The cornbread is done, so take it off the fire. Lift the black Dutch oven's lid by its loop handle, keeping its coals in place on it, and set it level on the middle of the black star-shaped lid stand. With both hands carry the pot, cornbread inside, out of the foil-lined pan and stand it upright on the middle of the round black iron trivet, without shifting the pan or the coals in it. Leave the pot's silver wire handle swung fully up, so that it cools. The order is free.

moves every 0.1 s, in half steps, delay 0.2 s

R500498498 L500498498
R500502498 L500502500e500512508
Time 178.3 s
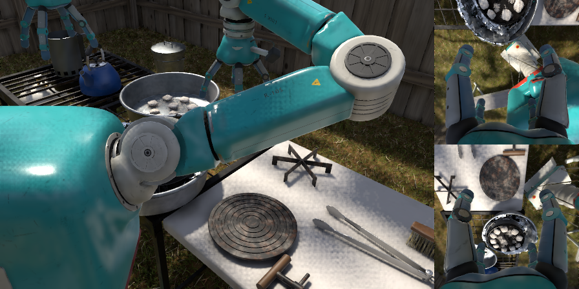C534 R509582422500600500400500499126t500427623i572500623m500572623r428500623e551550367 L416559434500600500600500500126t500573623i573500623m500427623r427500623e348521415

R500514500e502522504 L500516500e500534518
R500530502e502540508 L500532500e501554526
R500544500e504552506 L500544502e501566530
R500552500e504554504 L500552500e499570530
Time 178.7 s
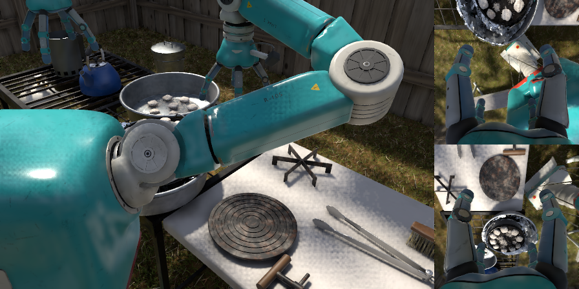C534 R509585422500600500400500499126t500427623i572500623m500572623r428500623e551552367 L416562434500600500600500500126t500573623i573500623m500427623r427500623e347524417

R500548498500500500500e502550504 L500550498e501564526
R500542498e502546504 L500542498498500500500e501558520
R500536498e502544504 L500536498e502552516
R500536498e502544504 L500536498e502550516
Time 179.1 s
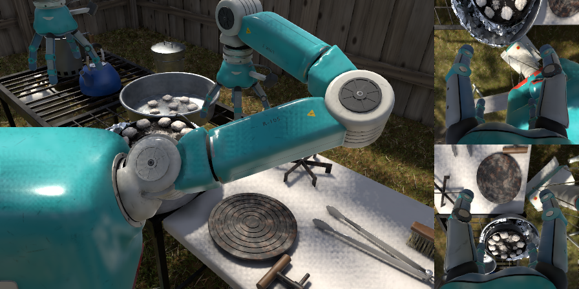C534 R509596422500600499400500499126t500427623i572500623m500572623r428500623e552563368 L416573434500600500600500500126t500573623i573500623m500427623r427500623e347538423

R500534498e500542504 L500534498e502548514
R500534498e500542502 L500534498e502552516
R500528498e500538502 L500526496502500500500e506550514
R500514496e498528500 L500514496e506540510
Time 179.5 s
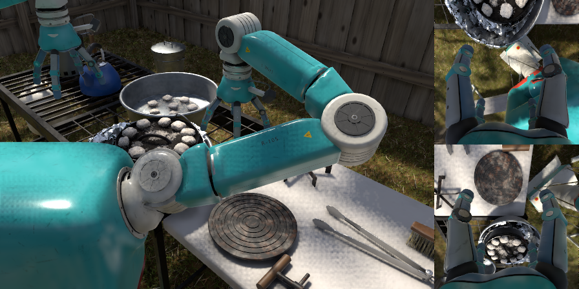C534 R509605422500600499400500499126t500427623i572500623m500572623r428500623e553573369 L416581434500600499600500500126t500573623i573500623m500427623r427500623e347549427

R500500496e496504494 Le506518504
L500496496
hold
hold
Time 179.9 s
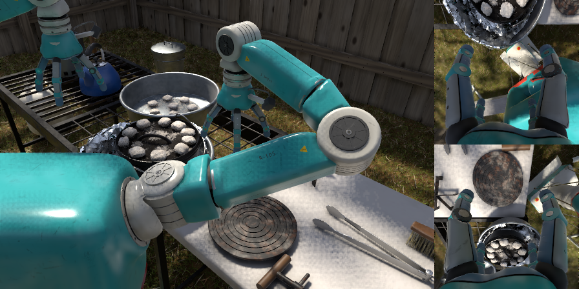C534 R509608422500600499400500499126t500427623i572500623m500572623r428500623e552578369 L416584434500600500600500500126t500573623i573500623m500427623r427500623e349557429

hold
R496498502502492500500t500508500i492500500m500492500r508500500 L498500500500500498500t500492500i491500500m500509500r509500500
R492500506502480500500t500512500i488500500m500488500r512500500 L498502500500502496500t500488500i488500500m500512500r512500500e488496498
R486500512500464500500t500511500i489500500m500489500r511500500 L496504504500504492500t500489500i489500500m500511500r511500500e480496499
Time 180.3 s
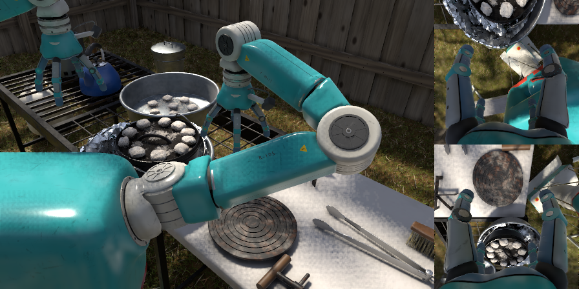C534 R509608422499600499400499498126t500428623i572500623m500572623r428500623e552577369 L416584434500600500600500500126t500573623i573500623m500427623r427500623e348557429

R480502517500452500500t500509499i490500499m500490499r510500499 L494506504502504490500t500491499i490500499m500510499r510500499
R475502523500436500500t500506500i490500500m500490500r510500500 L490510506502504486500t500494500i489500500m500511500r511500500
R469502527500422500500t500505500i489500500m500489500r511500500 L490512508500506484500t500495500i489500500m500511500r511500500
R467504531500416498500t500505500i488500500m500488500r512500500 L490514510500508482500t500495500i488500500m500512500r512500500
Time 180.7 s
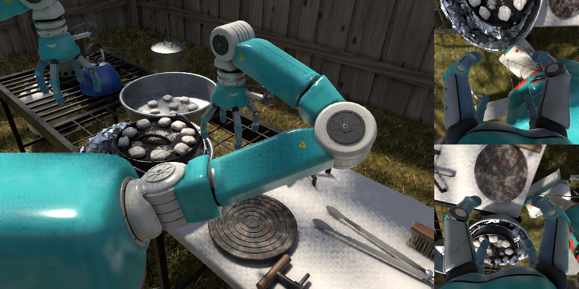C534 R506608425499600500405499468103t500441623i558500623m500558623r442500623e552578373 L415586435506600500600494497103t500559623i558500623m500442623r442500623e345557429

R465504531500412500500t500506500i489500500m500489500r511500500 L490514510501508480500t500494500i488500500m500512500r512500500
R465504531500410500500t500508500i489500500m500489500r511500500 L488514510501508480500t500492500i488500500m500512500r512500500
R465504531500410500500t500508500i488500500m500488500r512500500 L490514510501508480500t500491500i488500500m500512500r512500500e456524509
R465504531502412500500t500509500i488500500m500488500r512500500 L490516510502508482500t500491500i488500500m500512500r512500500
